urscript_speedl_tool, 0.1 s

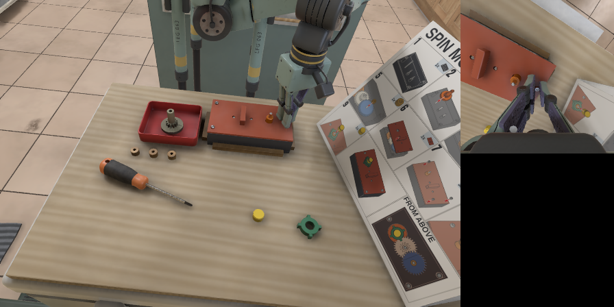R 162 437 472, 0 100 0, 92 0 39, 8. Base. Camera 516, 5 78 63, 100 -7 0

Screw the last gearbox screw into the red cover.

speedl(in_tool([-0.004, 0.010, 0.000, -0.01, 0.00, 2.25]), a=5)
rq_move(255)
set_base([0.000, 0.000, 0.00])
